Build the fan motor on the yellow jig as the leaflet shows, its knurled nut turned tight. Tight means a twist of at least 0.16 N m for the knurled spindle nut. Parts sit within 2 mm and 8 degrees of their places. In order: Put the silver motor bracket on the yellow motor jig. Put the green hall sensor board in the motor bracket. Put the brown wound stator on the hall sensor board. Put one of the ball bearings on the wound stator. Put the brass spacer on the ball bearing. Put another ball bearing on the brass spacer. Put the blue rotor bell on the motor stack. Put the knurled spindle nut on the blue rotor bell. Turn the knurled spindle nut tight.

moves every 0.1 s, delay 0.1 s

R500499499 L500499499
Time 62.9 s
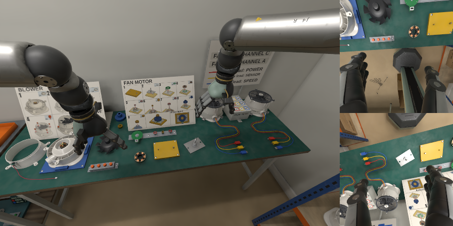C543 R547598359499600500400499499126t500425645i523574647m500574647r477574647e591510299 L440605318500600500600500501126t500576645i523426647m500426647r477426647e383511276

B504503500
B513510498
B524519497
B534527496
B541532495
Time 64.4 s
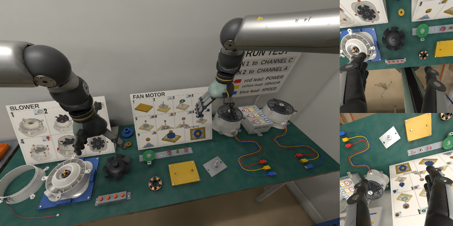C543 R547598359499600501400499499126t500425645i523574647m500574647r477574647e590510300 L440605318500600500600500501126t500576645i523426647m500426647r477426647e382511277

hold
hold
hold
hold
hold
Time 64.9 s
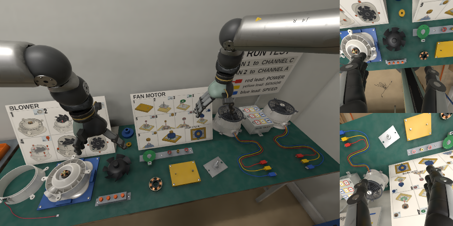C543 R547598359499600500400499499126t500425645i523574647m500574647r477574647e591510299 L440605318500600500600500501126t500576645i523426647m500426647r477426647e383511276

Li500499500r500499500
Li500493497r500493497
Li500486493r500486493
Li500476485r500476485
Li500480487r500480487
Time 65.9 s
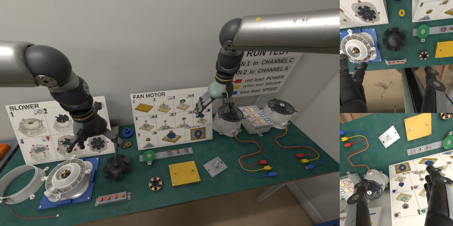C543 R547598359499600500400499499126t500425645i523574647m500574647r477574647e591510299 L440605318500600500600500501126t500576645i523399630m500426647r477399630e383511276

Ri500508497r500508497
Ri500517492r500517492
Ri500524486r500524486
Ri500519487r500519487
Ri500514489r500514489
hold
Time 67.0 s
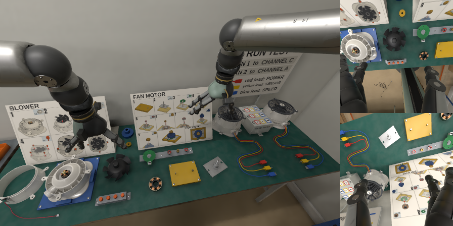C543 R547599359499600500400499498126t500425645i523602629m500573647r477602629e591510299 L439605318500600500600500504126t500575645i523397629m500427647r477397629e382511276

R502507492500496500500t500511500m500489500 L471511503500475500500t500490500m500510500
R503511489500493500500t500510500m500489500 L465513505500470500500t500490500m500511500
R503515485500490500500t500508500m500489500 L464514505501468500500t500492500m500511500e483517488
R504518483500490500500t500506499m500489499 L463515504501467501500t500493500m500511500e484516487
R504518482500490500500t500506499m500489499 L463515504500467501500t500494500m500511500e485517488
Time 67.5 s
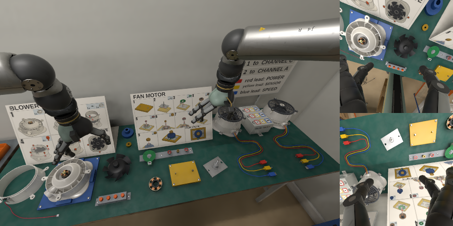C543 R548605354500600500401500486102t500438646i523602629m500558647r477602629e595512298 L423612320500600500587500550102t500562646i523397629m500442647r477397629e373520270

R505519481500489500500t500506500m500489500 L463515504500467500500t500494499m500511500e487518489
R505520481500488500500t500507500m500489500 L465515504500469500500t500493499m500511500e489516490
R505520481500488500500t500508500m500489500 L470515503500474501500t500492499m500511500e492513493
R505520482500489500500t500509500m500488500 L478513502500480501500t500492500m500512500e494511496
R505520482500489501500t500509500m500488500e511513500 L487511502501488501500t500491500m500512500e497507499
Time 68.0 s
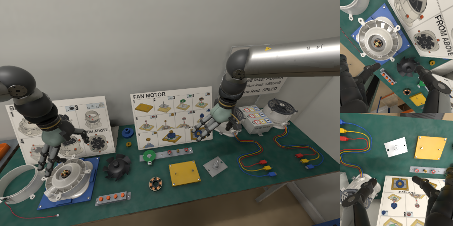C543 R551616344500600500406500466078t500446645i523602629m500542646r477602629e602516297 L404621323501600499545500589078t500553645i523397629m500458647r477397629e366529263

R505519482500489501500t500509500m500488500e513518501 L494508501501494501500t500491500m500505500
R505520481500489500500t500509500m500495500e511516501 Lt500491500m500505500
R505519483500489500500t500509500m500495500 L501499499t500491500m500504500
R504517485500491500500t500509500m500497500 Lt500491500
R503515487500493500500t500510500 Lt500489500
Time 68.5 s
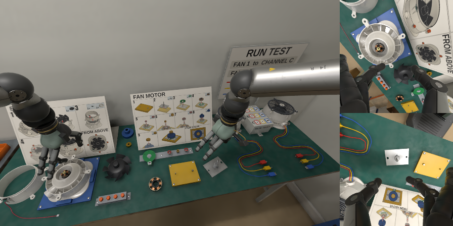C543 R553627335500600500415500447054t500458645i523602629m500529647r477602629e608523296 L399625323500600500533500594056t500542645i523397629m500468647r477397629e364532263

R502514488500493500500t500511500e504513502 Lt500493499i500502502m500512497r500502502
R502513490500494500500t500507498i500499501m500488497r500499501e507517502 Lt500499500i500500501m500501500r500500501
R502510492500496500500t500501499i500501500m500499500r500501500e505514502 L501499499t500499500m500499500
R502506496500498500500t500502500e502506501 Lt500498500
R501505497500498500500t500503500m500505501
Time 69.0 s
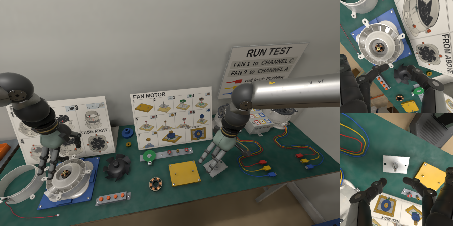C543 R554635330500600500422500437034t500469644i523602629m500521645r477602629e611530297 L400625323500600500533500594043t500534645i523397629m500474646r477397629e365532263

R501505497 Li500499499r500499499
Lm500499500
Rt500501500
hold
hold
hold
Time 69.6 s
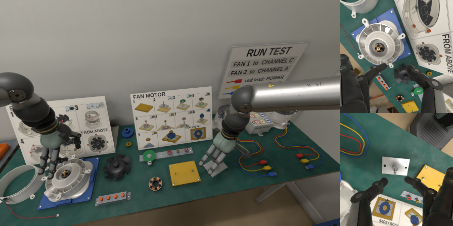C543 R554637329500600500423500436037t500471645i523603629m500526646r477603629e611530297 L400625323500600500533500594043t500532645i523399630m500471647r477399630e365531263

hold
L501498498
R501499499
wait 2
R501506499
R502515499
R502524499
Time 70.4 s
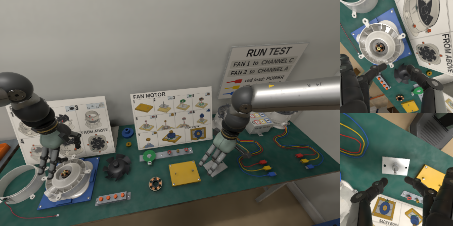C543 R554638329500600500423500436037t500471645i523603629m500526646r477603629e611531297 L400625323500600500533500594043t500532645i523399630m500471647r477399630e365531263

R501529499
R501531499e500527507
R501529499
R501523498
R501513499
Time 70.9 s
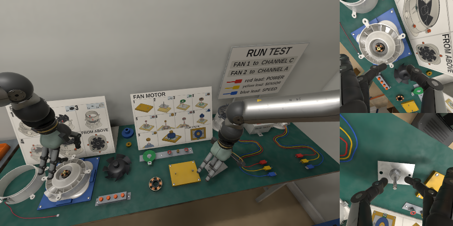C543 R555652329500600499423500436037t500471645i523603629m500526646r477603629e611542301 L400625323500600500533500594043t500532645i523399630m500471647r477399630e365531262

R501505499
R500501499
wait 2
Rt500501500m500499500
Rt500504500m500496500
hold
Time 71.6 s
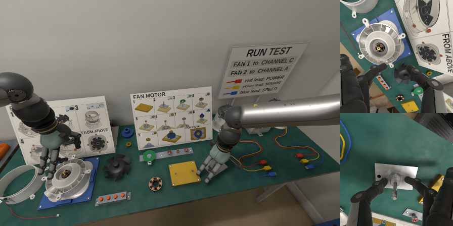C543 R555657329500600500423500436036t500472645i523603629m500526646r477603629e610545301 L400625323500600500533500594043t500532645i523399630m500471647r477399630e364531262

Rt500504500m500496500
Rt500504500m500496500
Rt500504500m500496500
Rt500504500m500496500
Rt500504500m500496500
Rt500499500m500496500
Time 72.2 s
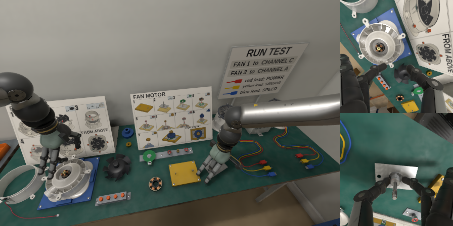C543 R555657329500600500423500436024t500478645i523603629m500519646r477603629e610545301 L400625323500600500533500594043t500532645i523399630m500471647r477399630e364531263

Rm500496500
Rm500496500
Rm500496500
Rt500511497i500498502m500485494r500498502
Rt500522491i500495504m500470483r500495504
R501499500t500531485i500494505m500460472r500494505
R498494499i500494505m500461473r500494505
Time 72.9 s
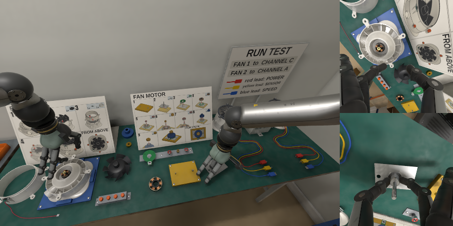C543 R555657329500600500423500436016t500479644i523602630m500513646r477602630e610545301 L400625323500600500533500594043t500532645i523399630m500471647r477399630e365531263

R493489497500501500500i500494505m500460473r500494505
R480486495500505500500i500494505r500494505
R467485492500509500500i500493505r500493505
R457487490500511500500i500494504r500494504
R454489489500511500500e468497518
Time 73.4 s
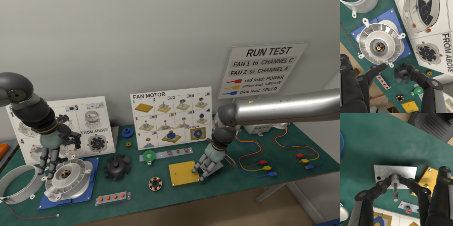C543 R546652327500600500419500442014t500481644i523593637m500512645r477593637e605543304 L400625323500600500533500594043t500532645i523399630m500471647r477399630e364531263

R452490489500512501500i500496503r500496503e462498518
R454492489500512501500i500495503r500496503e463500516
R460495490500510501500i500496502e467503513
R469498492500508501500i500500499r500501499e474503509
R481502495500505501500i500499500e482505506
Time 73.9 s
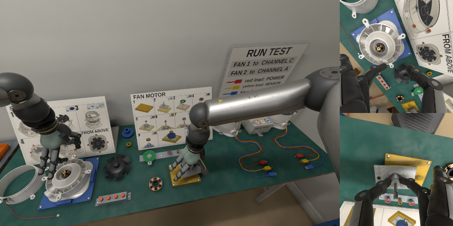C543 R523648322499600500409499459014t500481644i523586642m500512645r477587641e587543313 L400625323500600500533500594043t500532645i523399630m500471647r477399630e365532263

R490503497500503501500i500497502
R497502498i500494503
hold
Ri500498501
Ri500498501
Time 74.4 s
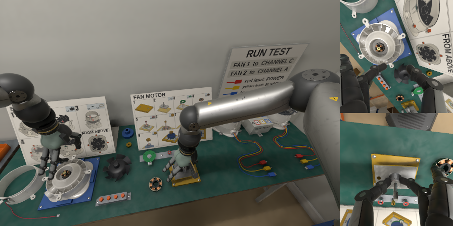C543 R515650320498600499406498466014t500481644i523580644m500512645r477584643e582545315 L400625323500600500533500594043t500532645i523399630m500471647r477399630e365532263

R501499499501500500500
hold
R502500498502501501500
R502500498503502501500
R502500497504502501500
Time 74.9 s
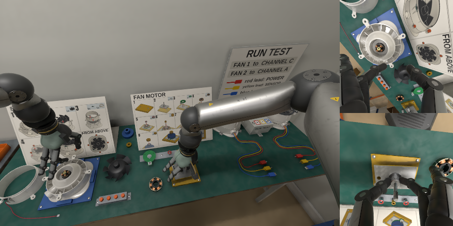C543 R516650320498600501406498466014t500481644i523579645m500512645r477584643e583545314 L400625323500600500533500594043t500532645i523399630m500471647r477399630e365532263

R502501498504502501500
R502502498503501501500
R502503499501501501500
R502504499
R501505499
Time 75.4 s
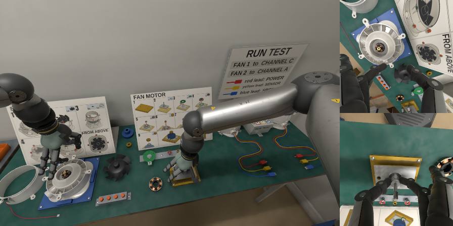C543 R516652320496600506405498469014t500481644i523579645m500512645r477584643e584546314 L400625323500600500533500594043t500532645i523399630m500471647r477399630e365532263

R501505499
R501505499
R501505499t500522491m500469482r500503498
R501504499t500508498m500488496r500501499
Rt500499500m500500501r500501500
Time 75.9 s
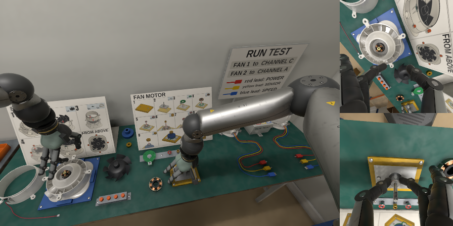C543 R516654319496600506405498469014t500481644i523579645m500513645r477584643e584548314 L400625323500600500533500594043t500532645i523399630m500471647r477399630e365532263

R501501499m500501500
Rt500499500r500502499
Rm500500499
Rt500497500i500504498m500504500r500504498
Rt500492500i500511494m500511500r500508495
Rt500489500i500516490m500514500r500507496
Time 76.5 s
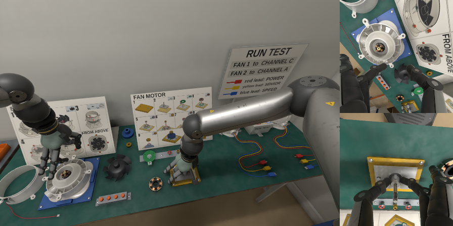C543 R516655319496600506405498469020t500478644i523579645m500515646r477585642e584549314 L400625323500600500533500594043t500532645i523399630m500471647r477399630e365532263

Rt500493501i500517489m500509501r500511492
R500498499t500497501i500513491r500507495
R500492499t500501501i500509493r500508494
R501483499t500502500i500505496r500507494
R500469500500498500500t500502500
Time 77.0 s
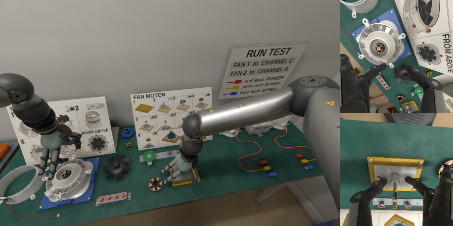C543 R516654319496600506405498469040t500470645i523600632m500527647r477596635e584548314 L400625323500600500533500594043t500532645i523399630m500471647r477399630e365532263

R498460500500494500500t500502500m500498500r500505496e502472495
R494461501500486500500t500505500m500495500
R491469502500478499500t500507498m500489497r500502498
R487484503499471499500t500501500m500499500r500502498
R484496504499466499500t500502500m500497500r500501499
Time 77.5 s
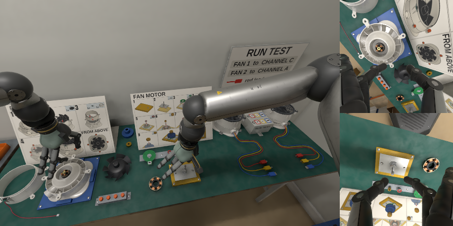C543 R514636320495600506411498454034t500473645i523602630m500524647r477602630e584535312 L400624323500600500533500594043t500532645i523399630m500471647r477399630e365531263

R484502505499463499500m500503501e480496504
R484504505499463499500e479495504
R483505504500463500500e478496503
R483506504500462500500
R484505504500463499500
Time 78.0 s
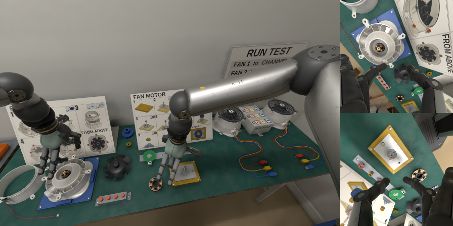C543 R505636323495600501458499409029t500476645i523602630m500522646r477603629e574532314 L400625323500600500533500594043t500532645i523399630m500471647r477399630e365532262

R484504504500463499500
R483505504500462500500
R484505504501463500500
R484505504501463500500e472496499
R484505504501463499500e472495498
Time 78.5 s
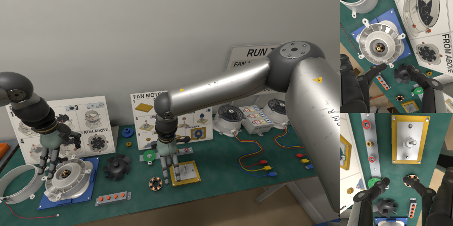C543 R494639325497600498535499406029t500476645i523602630m500523646r477603629e561531315 L400625323500600500533500594043t500532645i523399630m500471647r477399630e365531262

R483505504501463499500e471495497
R483505505501463500500e472496496
R484504504501464500500
R484505504501463500500
R484505504501464500500e478503496
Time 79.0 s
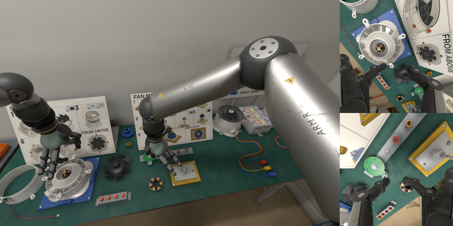C543 R485643328500600499587499451029t500476645i523602630m500523646r477603629e546528312 L400625323500600500533500594043t500532645i523399630m500471647r477399630e365531263

R484505504501464500500e482508498
R486506503500468500500e487514501
R489507502500476501500e492517503
R494509501501484501500e495516503
R497508500501491500500e496513502
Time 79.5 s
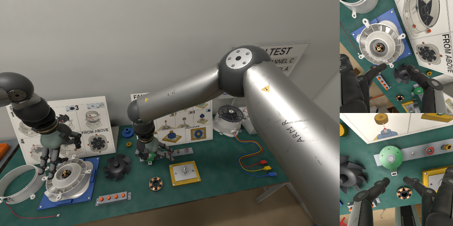C543 R477646331500600499599500510029t500476645i523602630m500523646r477603629e537533312 L400625323500600500533500594043t500532645i523399630m500471647r477399630e365531263

R499504499500496500500
hold
hold
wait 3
R502499499
hold
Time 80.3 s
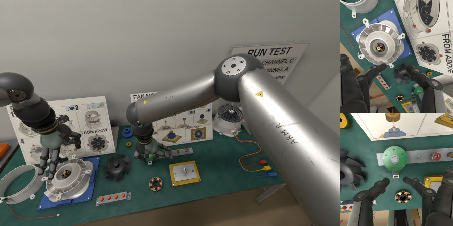C543 R475649331500600500598500518029t500476645i523602630m500523646r477603629e536536313 L400625323500600500533500594043t500532645i523399630m500471647r477399630e365531263

hold
hold
R501503498
R501507497
R501512497e500516503
R501515497e501521504
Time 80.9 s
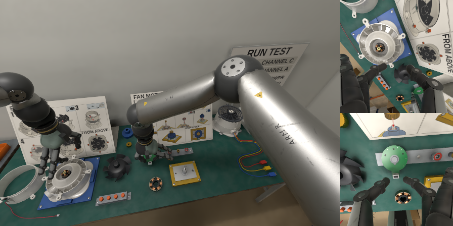C543 R476650331500600500598500518029t500476645i523602630m500523646r477603629e536537313 L400625323500600500533500594043t500532645i523399630m500471647r477399630e365531263

R501513498e501517503
R501508499e499509501
hold
hold
hold
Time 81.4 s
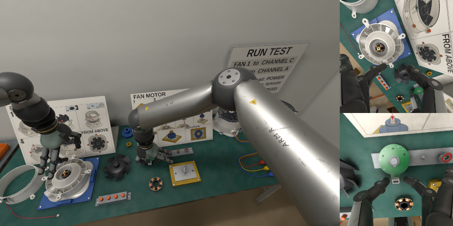C543 R476656330500600500598500518029t500476645i523602630m500523646r477603629e537543314 L400625323500600500533500594043t500532645i523399630m500471647r477399630e365531262

Rt500503500m500497500
Rt500505500m500495500
hold
Rt500505500m500495500
Rt500505500m500495500
Rt500505500m500495500
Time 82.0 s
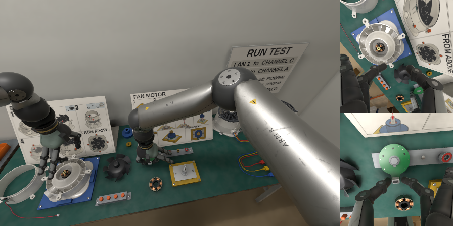C543 R476656330500600500598500518020t500480645i523602630m500518646r477603629e537543314 L400625323500600500533500594043t500532645i523399630m500471647r477399630e365531263

Rt500505500m500495500
Rt500502500m500498500
Rt500510496i500499501m500483493r500498502
Rt500521489i500496503m500468481r500494505
Rt500529483i500493505m500458470
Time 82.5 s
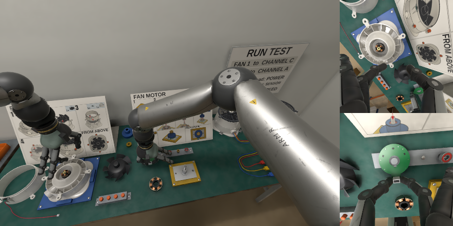C543 R476656330500600500598500518012t500484645i523602630m500514647r477603629e537543314 L400625323500600500533500594043t500532645i523399630m500471647r477399630e365531263

Ri500494505m500460472r500494505
R501498499t500528484i500494505m500459472r500494505
R501496499i500493505r500494505
R501492499r500493505
R501487499i500493504
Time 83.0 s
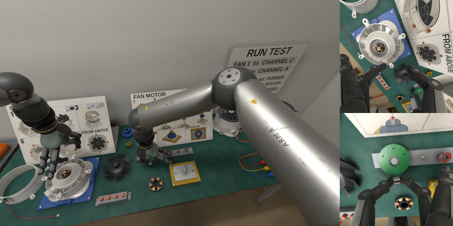C543 R476655330500600500598500518009t500486644i523594637m500513646r477594636e537543314 L400625323500600500533500594043t500532645i523399630m500471647r477399630e365531263

R506477496i500493504
R514466493i500493504r500497502
R525464488501500499500t500527485i500493504r500497502
R537472482501500498500 L502498499500500500500
R545482478500500498500i500496502 L501499499
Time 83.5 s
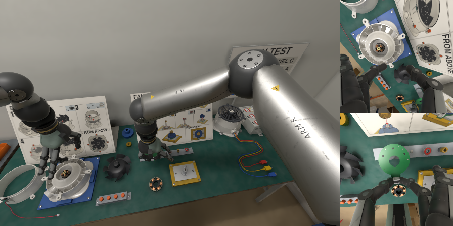C543 R481642327501600501598499518009t500486644i523583643m500513646r477588641e545533314 L400625323500600500533500594043t500532645i523399630m500471647r477399630e365531262

R548490476499500498500 L501499499
R549494476500500497500
R549496476500500497500i500498501
R544498478e531492494
R536501481499500498500e524495495
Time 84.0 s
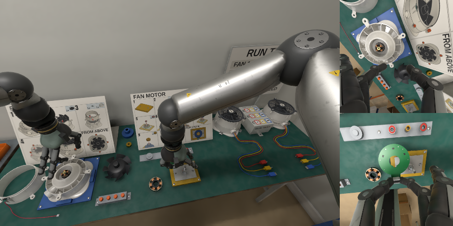C543 R507636315505600502598495518009t500486644i523580645m500513646r477586642e567526313 L400625323500600500533500594043t500532645i523399630m500471647r477399630e365531263

R526506486
R514513493500500499500
R505518497500500499500
R502520499
R501518499
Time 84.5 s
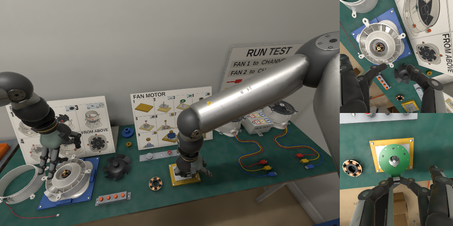C543 R518640310506600501598493518009t500486644i523578645m500513646r477586642e574527313 L400624323500600500533500594043t500532645i523399630m500471647r477399630e365531263

R501514499
R501509499
hold
hold
hold
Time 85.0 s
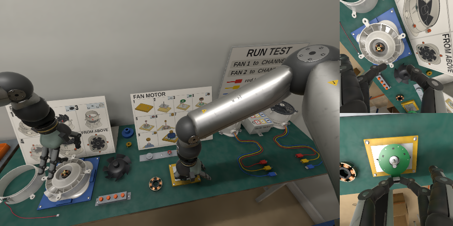C543 R519648310507600501598493518009t500486644i523578645m500513646r477586642e572532314 L400625323500600500533500594043t500532645i523399630m500471647r477399630e365531263

hold
R501501499501501500500
R500502498
R500503498501500500500
R500503498502500500500
R501504498
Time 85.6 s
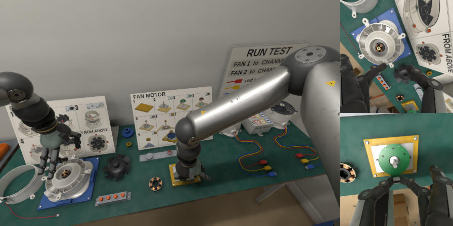C543 R518649310507600502598493518009t500486644i523578645m500513646r477586642e572533314 L400625323500600500533500594043t500532645i523399630m500471647r477399630e365531263

R501504499
R501502499
hold
hold
R501503499
R501507499
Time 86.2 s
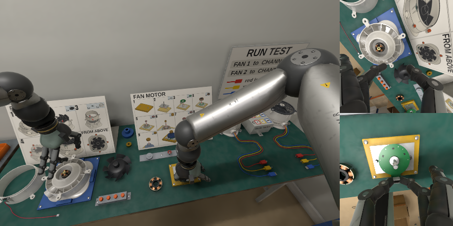C543 R518651309507600503598492517009t500486644i523578645m500513646r477586642e571534315 L400625323500600500533500594043t500532645i523399630m500471647r477399630e365531263

R501508499
R501506499t500521490m500467481
R501504499t500507497m500488495
R501502499t500499500m500500501
Rm500501500
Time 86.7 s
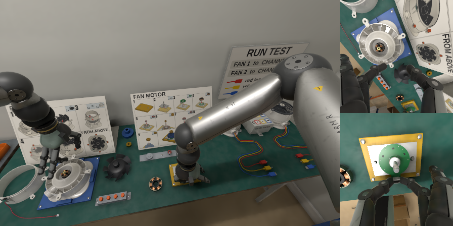C543 R518654309507600503598492517010t500486644i523578645m500513646r477586642e570537316 L400625323500600500533500594043t500532645i523399630m500471647r477399630e365531263

Rt500499500
Rm500500499
Rt500497500m500502499
Rt500492500i500508496m500507499r500505496
Rt500490500i500514492m500508499r500509494
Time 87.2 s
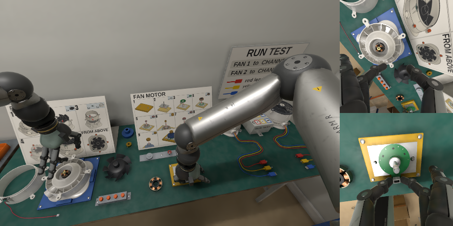C543 R518655309507600503598492517015t500484644i523578645m500516646r477586642e570537316 L400625323500600500533500594043t500532645i523399630m500471647r477399630e365531263

Rt500494501i500518489m500506501r500512491
Ri500516489m500502501r500511492
R501499499i500511491
R500493499500501501500i500507494r500507494
R498486499500502501500r500504496
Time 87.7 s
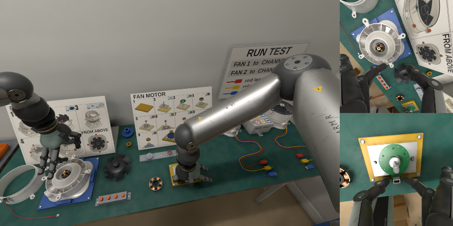C543 R518655309507600503598492517029t500476645i523598633m500523647r477598633e570537316 L400625323500600500533500594043t500532645i523399630m500471647r477399630e365531263

R490478499500507501500i500503498r500503497
R480474498500514501500t500498500m500502500
R467482497499523502500t500495500m500505500e478495501
R457494498499530503500t500491500m500509500e468506503
R453503498500532503500t500489500m500511500
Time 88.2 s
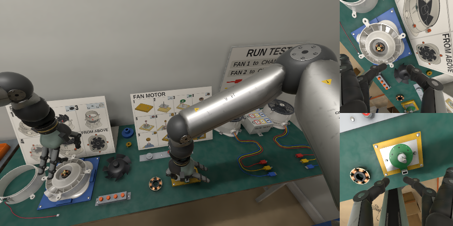C543 R509645309505600501600495495032t500475645i523603629m500524647r477602629e566532315 L400625323500600500533500594043t500532645i523399630m500471647r477399630e365531263

R455508497501531503500t500488500m500512500
R463510497501527503500t500487500m500512500
R472510497501520503500m500510500
R482510497501513502500t500493500m500506500
R491507498501507501500
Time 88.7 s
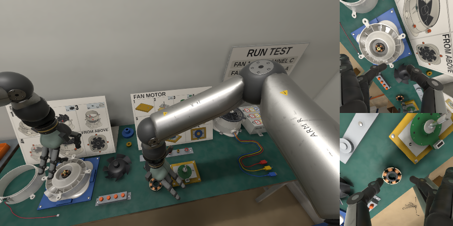C543 R487649307501600500584499446062t500460645i523603629m500540647r477603629e551541316 L400625323500600500533500594043t500532645i523399630m500471647r477399630e365531263

R497503499
hold
R502500499
hold
hold
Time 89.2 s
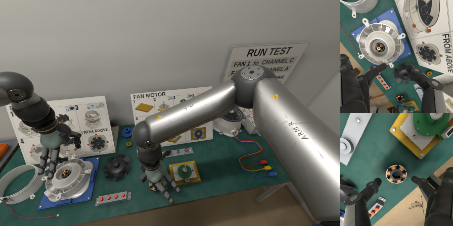C543 R484651307500600500580500440068t500456645i523603629m500542647r477603629e548543316 L400625323500600500533500594043t500532645i523399630m500471647r477399630e365531263

hold
R500503499
R501508499
R501513498
R501516499
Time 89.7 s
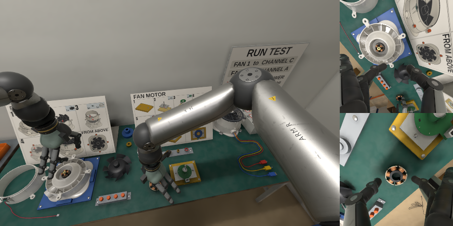C543 R484653307500600500580500440068t500456645i523603629m500542647r477603629e548545317 L400625323500600500533500594043t500532645i523399630m500471647r477399630e365531263

R501513499500500500500
R501508499
hold
hold
hold
